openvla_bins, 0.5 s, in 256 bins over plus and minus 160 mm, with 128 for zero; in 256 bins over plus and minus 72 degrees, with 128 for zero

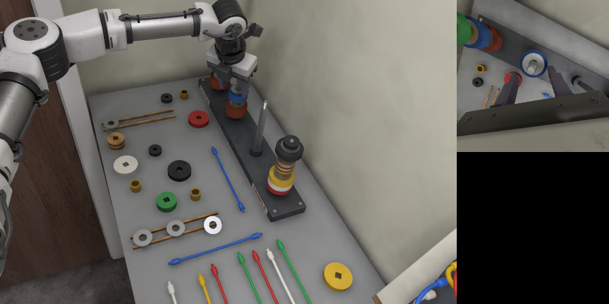R 14 -164 983, 6 48 88, 86 42 -29, 54. Base. Camera 1555, 8 -67 -74

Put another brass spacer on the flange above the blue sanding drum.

63 97 161 136 130 124 99 128 128 128
